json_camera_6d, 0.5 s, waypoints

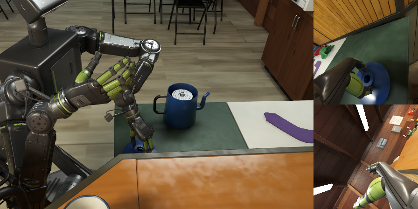R -107 -107 698, 54 -79 30, 71 23 -67, 96, tips 15 -12 123, 21 106 124, 4 106 125, -13 107 122, -28 104 102. L -69 179 1196, -7 79 61, -78 -43 46, 41, tips 15 -19 124, 24 -75 125, 6 -75 125, -10 -40 61, -21 -40 55. Base. Camera 909, 6 -79 -61
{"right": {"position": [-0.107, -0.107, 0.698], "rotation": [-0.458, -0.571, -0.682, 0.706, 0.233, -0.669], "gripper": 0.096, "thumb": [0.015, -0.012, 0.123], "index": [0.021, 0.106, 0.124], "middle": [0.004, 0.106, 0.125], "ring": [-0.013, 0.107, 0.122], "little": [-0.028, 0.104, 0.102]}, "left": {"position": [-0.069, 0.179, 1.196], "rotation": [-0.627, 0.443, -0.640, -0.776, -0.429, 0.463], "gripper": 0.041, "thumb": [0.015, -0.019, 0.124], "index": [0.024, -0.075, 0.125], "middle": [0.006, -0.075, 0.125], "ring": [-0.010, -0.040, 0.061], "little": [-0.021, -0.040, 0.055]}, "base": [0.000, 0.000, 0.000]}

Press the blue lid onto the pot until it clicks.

{"right": {"position": [-0.107, -0.107, 0.698], "rotation": [-0.462, -0.568, -0.681, 0.705, 0.231, -0.671], "gripper": 0.096, "thumb": [0.015, -0.012, 0.123], "index": [0.021, 0.106, 0.124], "middle": [0.004, 0.106, 0.125], "ring": [-0.013, 0.107, 0.122], "little": [-0.028, 0.104, 0.102]}, "left": {"position": [-0.066, 0.158, 1.180], "rotation": [-0.627, 0.444, -0.640, -0.775, -0.430, 0.462], "gripper": 0.027, "thumb": [0.016, -0.033, 0.122], "index": [0.023, -0.068, 0.124], "middle": [0.006, -0.068, 0.123], "ring": [-0.010, -0.041, 0.058], "little": [-0.021, -0.040, 0.052]}, "base": [0.000, 0.000, 0.000]}
